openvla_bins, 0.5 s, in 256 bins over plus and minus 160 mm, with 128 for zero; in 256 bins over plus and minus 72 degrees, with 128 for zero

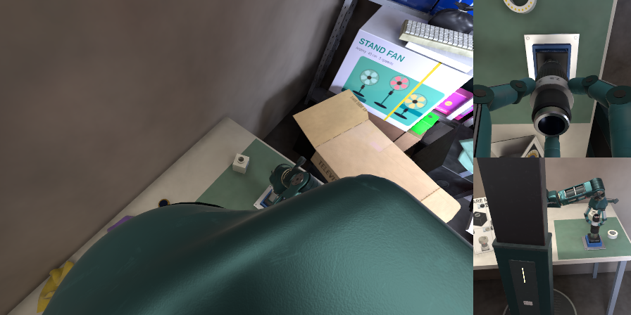R 155 126 790, 0 47 88, 32 84 -44, 44, tips 0 -31 151, 26 15 151, -26 15 151. Base. Camera 915, 0 -46 -89

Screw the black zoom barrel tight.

128 128 128 128 156 181 85 128 114 132 143 137 135 110 138 135 128 128 128
